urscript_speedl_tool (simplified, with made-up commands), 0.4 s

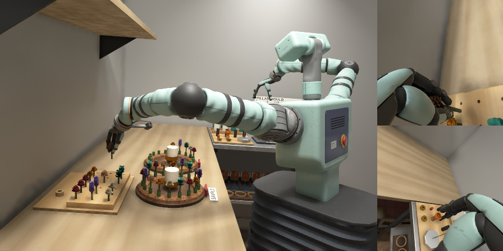R 405 143 1623, 0 100 0, -72 0 70, 81, tips 13 -10 103, 18 89 104, 3 90 105. L -256 323 1068, -18 98 -5, 63 7 -77, 2, tips 13 -32 104, 20 -46 105, 5 -46 105. Base. Camera 454, 1 20 98, 100 -7 0

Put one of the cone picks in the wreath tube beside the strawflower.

right: speedl(in_tool([-0.001, 0.001, 0.001, 0.00, 0.00, 0.00]), a=5)
right: rq_move(0)
right: set_thumb([0.000, 0.000, 0.000])
right: set_index([0.000, 0.000, 0.000])
right: set_middle([0.000, 0.000, 0.000])
left: speedl(in_tool([0.183, -0.089, -0.061, 0.01, 0.00, 0.09]), a=5)
left: rq_move(253)
left: set_thumb([0.000, -0.003, 0.001])
left: set_index([0.000, 0.000, 0.000])
left: set_middle([0.000, 0.000, 0.000])
set_base([0.000, 0.000, 0.000])
